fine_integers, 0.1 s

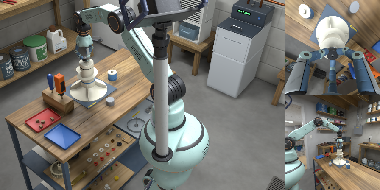R 567 -254 1023, 0 0 -100, 17 98 0, 25, tips 0 -20 145, 18 10 146, -17 11 145. Base. Camera -331 1098 2045, 29 -72 -63, -92 -40 3
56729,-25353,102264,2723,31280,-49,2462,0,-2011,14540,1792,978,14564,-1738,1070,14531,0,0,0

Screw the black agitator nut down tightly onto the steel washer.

56731,-25356,102374,9692,29873,-54,975,0,59,13443,-905,-518,12770,744,-529,12845,0,15,0
